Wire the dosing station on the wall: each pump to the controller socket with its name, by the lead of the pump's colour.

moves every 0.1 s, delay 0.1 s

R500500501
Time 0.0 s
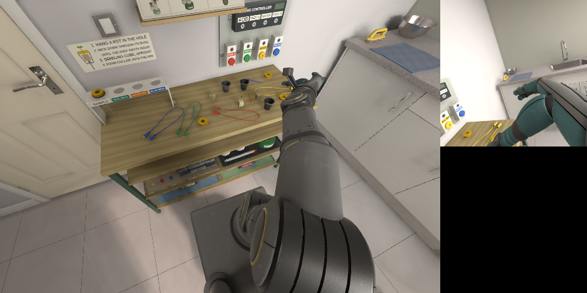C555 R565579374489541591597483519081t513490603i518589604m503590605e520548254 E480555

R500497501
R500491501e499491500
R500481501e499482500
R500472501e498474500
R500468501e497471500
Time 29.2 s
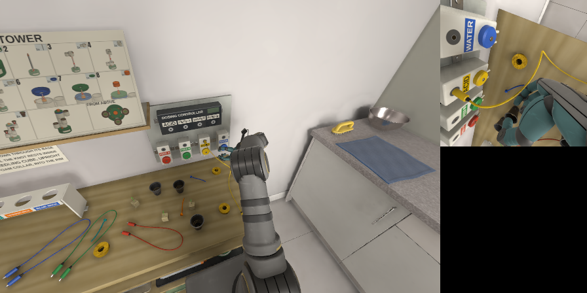C540 R497636400400505504505599509015t514520590i514559591m505536562e518577326 E480540

R508494488512466491500
R508495488512466491500
R507496488513466492500
R506496488513466493500
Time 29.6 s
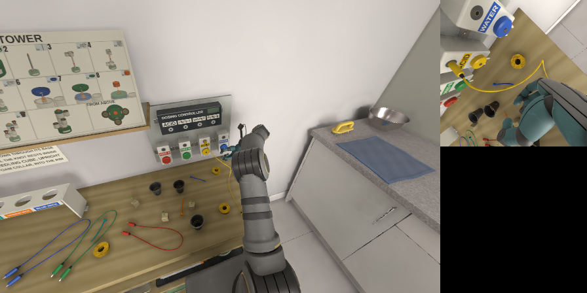C540 R500635395406517469509596525015t514520590i514559591m505536562e520581328 E480540

R506497488514466495500
R506498488514466497500
R506500487514466498500
R505502487515466499500
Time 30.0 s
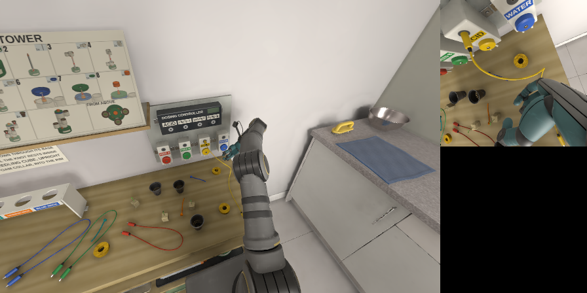C540 R502634390424529442502591541015t514520590i514559591m505536562e521584330 E480540

R505503486515466500500
R505504486515466502500
R505505486515466503500
R505506485515466505500e493498498
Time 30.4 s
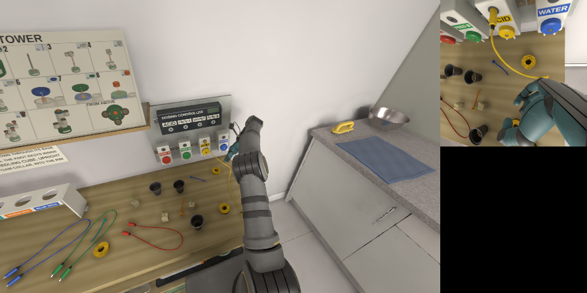C540 R505636385449539424485583553015t514520590i514559591m505536562e520585330 E480540

R505508485514466506500
R505509484513466507500
R505510484512466508500
R505511484512466510500
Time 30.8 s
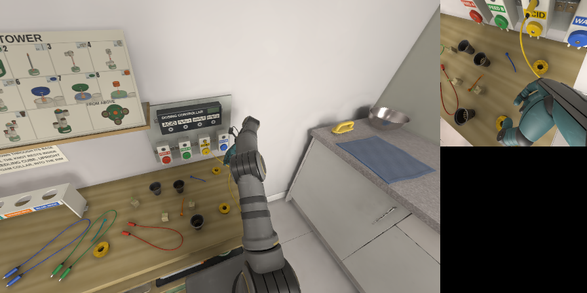C540 R507638380476549417460573555015t514520590i514559591m505536562e518583329 E480540

R505513484511466511500
R505515484510466512500
R506516484509466513500
R506517483508466513500
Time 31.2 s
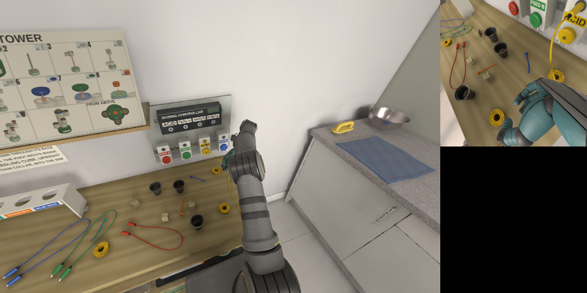C540 R509643376500558418433561543015t514520590i514559591m505536562e517582329 E480540

R506518483506466514500
R506519483505466514500
R506521483503466515500e497507503
R507522483502466515500e496509504
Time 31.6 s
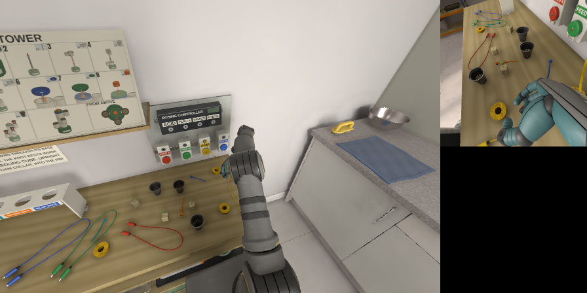C540 R512649371519565426414547519015t514520590i514559591m505536562e517583329 E480540

R507524482500466516500
R507525482499466516500
R507526482497467515500
R507528483496467515500
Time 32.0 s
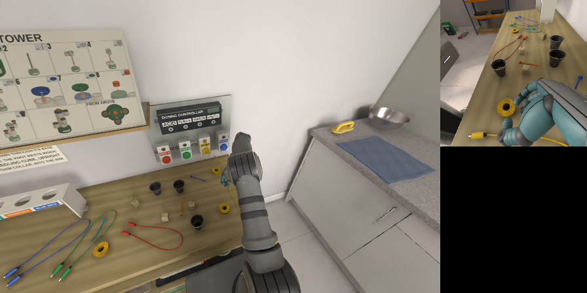C540 R515656365533569436406532486015t514520590i514559591m505536562e516587331 E480540

R507529483494467515500
R507530483494466515500
R507529483493467514500
R507528484493468513500
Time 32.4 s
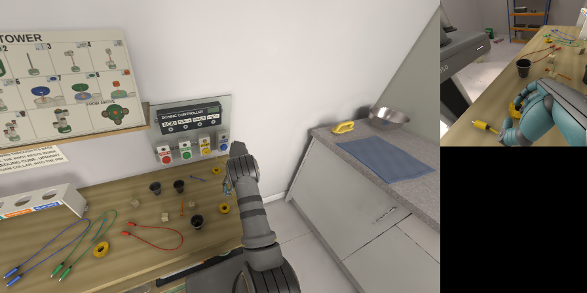C540 R517666360543572446414515451015t514520590i514559591m505536562e515592333 E480540

R506524486494472512500
R505519488495478509500
R503512492497486506500
hold
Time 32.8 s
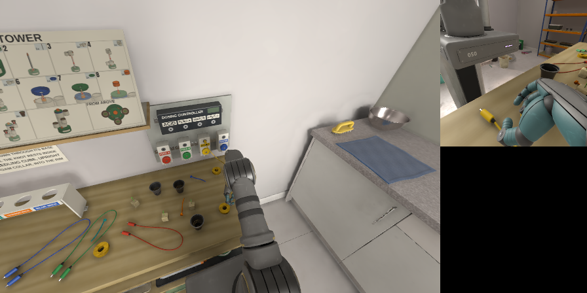C540 R519673356549575455431502428015t514520590i514559591m505536562e513596334 E480540

hold
hold
hold
R507506492499504502500
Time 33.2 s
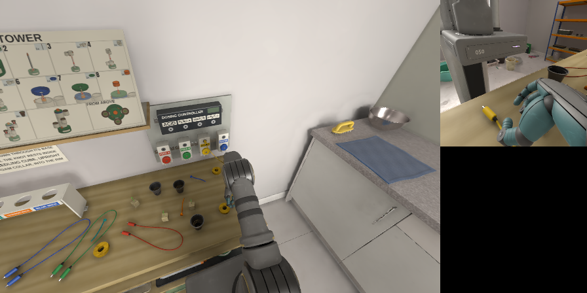C540 R519674356550575456434500425015t514520590i514559591m505536562e513596334 E480540

R513512484498509504500e508497501
R518518477497512505500
R519521476497513505500
R515523480497510503500
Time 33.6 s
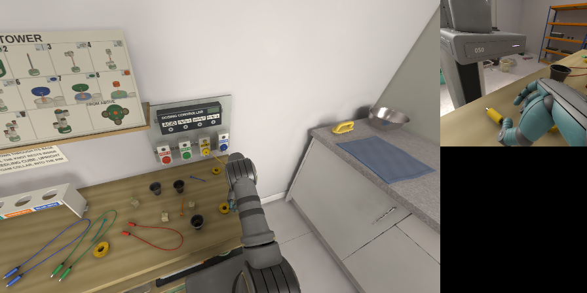C540 R523679350542576450426495432015t514520590i514559591m505536562e516596334 E480540

R510523486
R505517492
hold
hold
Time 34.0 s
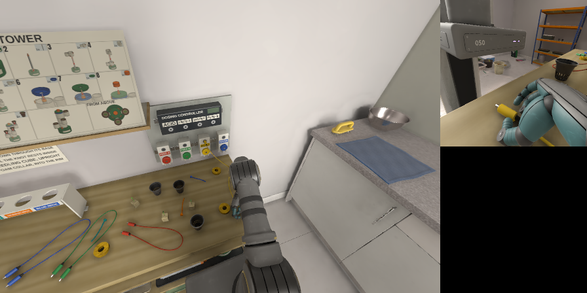C540 R526685346538575446423493436015t514520590i514559591m505536562e518599335 E480540

R500501500
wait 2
R500500500t499502500i500498500
R500499500t500505500i501496500
Ri501496500
Ri500496500
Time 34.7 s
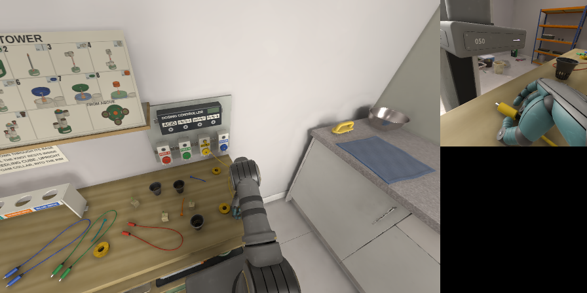C540 R526685346538575446423493436011t515522590i515556591m505536562e518599335 E480540

Ri500496500
Rt500502500i500496500
Rt500502500i501496500
Rt500503500i501496500
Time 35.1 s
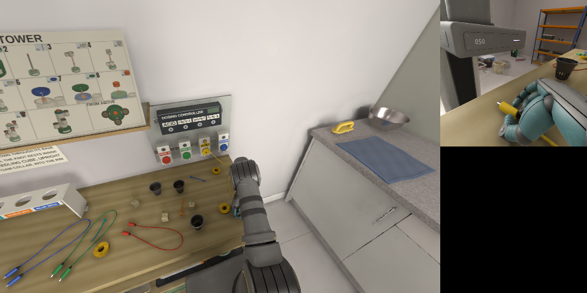C540 R526685346538575446423493436006t515525590i515552591m505536562e518599335 E480540

Rt500498500i500500501
Rt500502498i500497498m500500499
Rt501507497i501493496m500500497
Rt501510496i502491495
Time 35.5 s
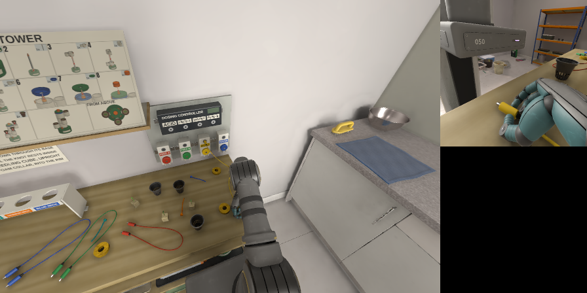C540 R526685346538575446423493436005t515526590i515550591m505536562e518599335 E480540

Rm500500497
Rt501510496i501491495m500500497
Ri501490495
Rm500500497
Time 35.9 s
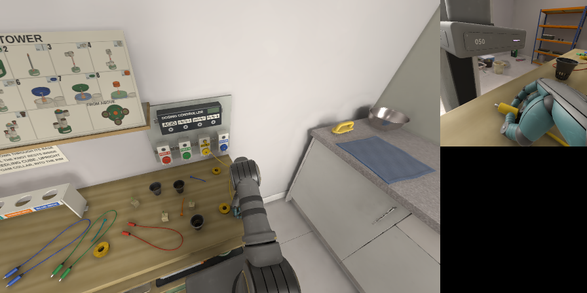C540 R526685346538575446423493436002t514528589i515549591m505536558e518599335 E480540

Rt502509497
Rt501505498i501493497m500500497
R500497500i501494497
R500487500t501506498i501493496m500501498
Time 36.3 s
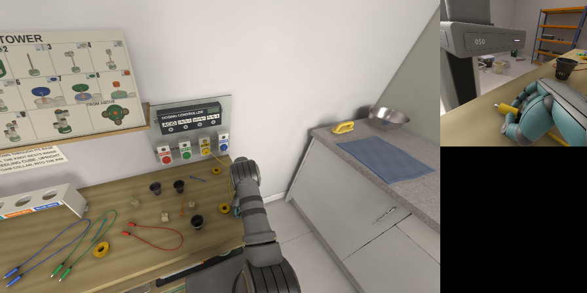C540 R526685346538575446423493436002t514528590i515549592m505536554e518598335 E480540

R499474501501501499500t501507497i501492495
R497458502502503498500t502508497i502491495m500501499
R494446504503505497500
R489437506505508495500
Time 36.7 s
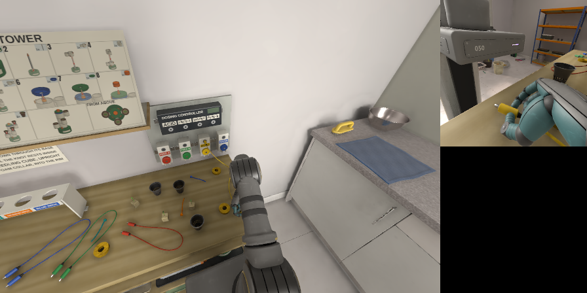C540 R525677347538576447422495438003t515528590i515549592m505537553e518590332 E480540

R485431509506512494500e495454475
R480429511507517492500t501511495i502489494
R476429514507521490500t501512494i502488493
R472432516507526489500t502514493i501486491
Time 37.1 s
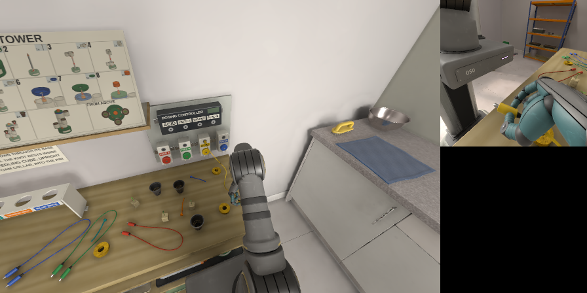C540 R520656349536577447414505448003t515528590i519549592m505538553e517576324 E480540

R469436518507530488500t503516491i500485489
R467442519506533487500t503518490i503483488
R467448519505535487500
R467455519503536487500
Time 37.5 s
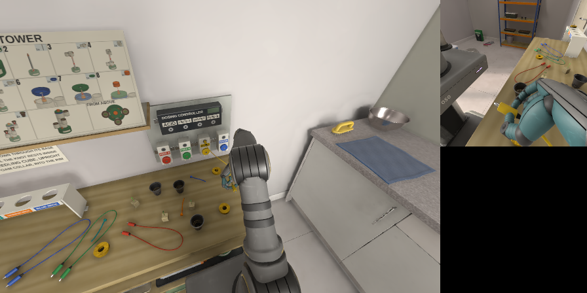C540 R510637355529577443404520478003t515528590i515549592m505538553e516567317 E480540

R468460518502537488500
R470466518501537488500
R470470517499537488500
R471474517498538488500
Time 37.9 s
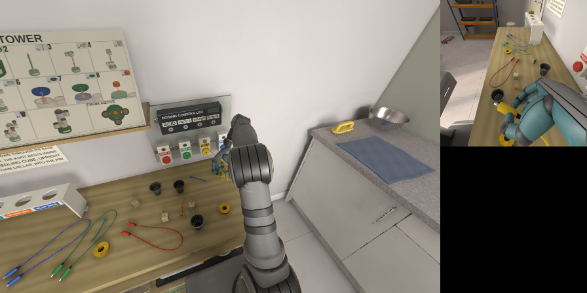C540 R500624360516575436407533516003t515528590i515549592m505538553e515563312 E480540

R472477517497538489500
R473479516496538490500
R473481516495537491500e491495490
R473483515494537492500e490496490
